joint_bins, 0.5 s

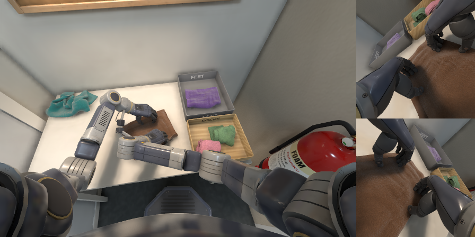R joints -38 36 -46 59 -11 -102 113, 386 112 822, 3 -2 -100, 78 -63 4, 46, tips 15 16 124, 21 78 126, 4 77 125, -13 78 122, -28 79 109. L joints 39 34 -50 63 64 -77 -79, 506 167 823, 0 -4 -100, -21 98 -4, 46, tips 15 -16 125, 21 -78 125, 4 -78 125, -12 -78 121, -27 -80 109. Torso joints 660. Base. Head 0 58. Camera 102 1 1507, 53 0 -85, 0 -100 0

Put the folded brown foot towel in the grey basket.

127 128 129 123 129 132 129 118 128 129 128 128 126 128 128 127 128 128 126 128 128 126 128 126 128 129 122 129 131 124 119 128 126 128 128 129 128 128 129 128 128 129 128 128 129 128 128 128 128 128 128 128
